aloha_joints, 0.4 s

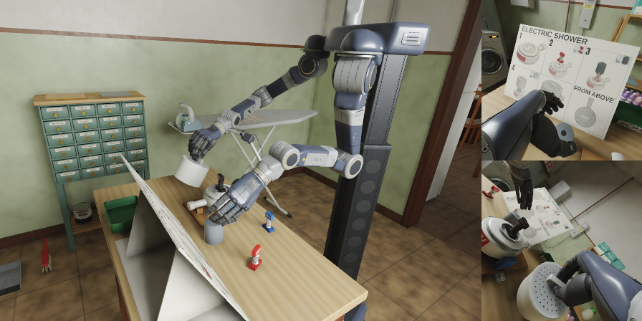R joints 39 55 -102 84 46 -8 -9, 552 29 133, 48 31 -82, 32 81 50, 9, tips 15 33 125, 20 57 126, 4 57 126, -12 50 122, -27 53 109. L joints 51 -10 -22 110 2 -47 51, 467 358 120, 64 -26 -72, -37 -93 1, 70, tips 15 -4 125, 21 -89 125, 4 -90 126, -13 -89 122, -27 -91 108. Torso joints 674. Base. Camera 450 1039 536, -6 -92 -38, -100 4 5
[0.896, -0.169, -0.377, 1.927, 0.038, -0.824, 0.896, 0.73, 0.015, -0.004, 0.125, 0.021, -0.089, 0.125, 0.004, -0.090, 0.126, -0.013, -0.089, 0.122, -0.027, -0.091, 0.108, 0.674, 0.965, -1.775, 1.467, 0.812, -0.134, -0.152, 0.09, 0.015, 0.033, 0.125, 0.020, 0.057, 0.126, 0.004, 0.057, 0.126, -0.012, 0.050, 0.122, -0.027, 0.053, 0.109, 0.674, 0.000, 0.000, 0.000]

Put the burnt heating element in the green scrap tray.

[0.862, -0.123, -0.370, 2.126, 0.137, -1.083, 0.791, 0.73, 0.015, -0.003, 0.125, 0.021, -0.090, 0.125, 0.004, -0.090, 0.126, -0.013, -0.089, 0.122, -0.027, -0.091, 0.108, 0.676, 0.964, -1.775, 1.469, 0.811, -0.134, -0.152, 0.00, 0.017, 0.049, 0.119, 0.020, 0.045, 0.121, 0.004, 0.050, 0.123, -0.012, 0.050, 0.122, -0.028, 0.053, 0.109, 0.674, 0.000, 0.000, 0.000]
